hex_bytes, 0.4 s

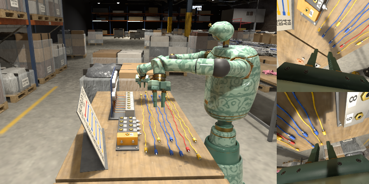R 39 498 1868, 3 82 57, -100 -1 6, 24. L 107 375 1040, -1 93 -37, 91 16 38, 33. Base. Camera 610, 0 28 96, 100 -1 0

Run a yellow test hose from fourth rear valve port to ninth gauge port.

8368328E77F68007E3C73921772AAC8F4775B6AB34800800800
